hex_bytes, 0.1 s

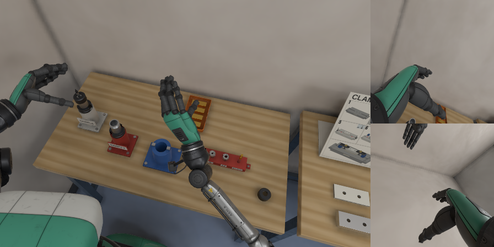R -6 535 424, 17 -11 98, -72 -69 5, 96, tips 15 -12 123, 21 106 124, 4 106 125, -13 107 122, -28 104 102. L -320 529 448, 86 37 36, 30 22 -93, 96, tips 15 12 123, 21 -106 124, 4 -106 125, -13 -107 122, -28 -104 102. Base. Camera 1046, 1 85 53, 100 -1 0

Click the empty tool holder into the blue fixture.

7976CD89D96B8BCB19000800800800800800800800800800800800800800800800800800800800800800000800800800800800800800800800800800800800800800800800800
